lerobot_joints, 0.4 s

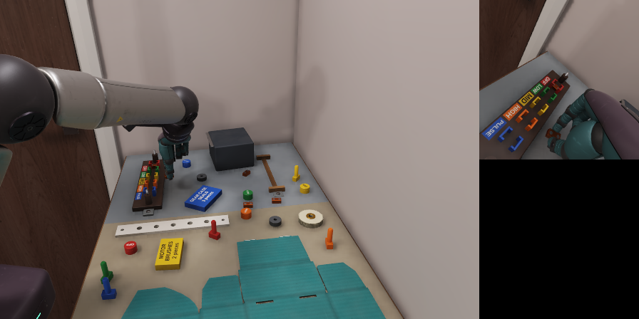R joints -14 39 56 87 3 50 -60, 285 464 50, -6 -2 -100, -47 88 1, 1, tips 15 35 125, 16 57 126, 7 44 65, -10 42 59, -22 41 53. Torso joints 530. Base. Camera 605 -289 483, -16 88 -45, 99 17 -3
{"j1.pos": -14.2, "j2.pos": 38.9, "j3.pos": 55.7, "j4.pos": 87.2, "j5.pos": 2.7, "j6.pos": 50.3, "j7.pos": -60.2, "grip.pos": 1, "thumb_x.pos": 15.0, "thumb_y.pos": 34.9, "thumb_z.pos": 124.7, "index_x.pos": 15.8, "index_y.pos": 57.4, "index_z.pos": 125.8, "middle_x.pos": 6.8, "middle_y.pos": 43.7, "middle_z.pos": 65.3, "ring_x.pos": -9.6, "ring_y.pos": 41.7, "ring_z.pos": 58.5, "little_x.pos": -21.5, "little_y.pos": 40.6, "little_z.pos": 53.2, "t1.pos": 529.5, "forward.pos": 0.0, "left.pos": 0.0, "turn_left.pos": 0.0}

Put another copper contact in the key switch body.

{"j1.pos": -12.4, "j2.pos": 28.4, "j3.pos": 56.0, "j4.pos": 100.5, "j5.pos": 7.4, "j6.pos": 37.6, "j7.pos": -49.5, "grip.pos": 0, "thumb_x.pos": 16.1, "thumb_y.pos": 43.3, "thumb_z.pos": 122.5, "index_x.pos": 16.8, "index_y.pos": 50.1, "index_z.pos": 123.8, "middle_x.pos": 6.8, "middle_y.pos": 44.7, "middle_z.pos": 64.6, "ring_x.pos": -10.5, "ring_y.pos": 42.5, "ring_z.pos": 57.6, "little_x.pos": -21.3, "little_y.pos": 40.6, "little_z.pos": 53.1, "t1.pos": 529.5, "forward.pos": -0.1, "left.pos": 0.1, "turn_left.pos": 0.0}
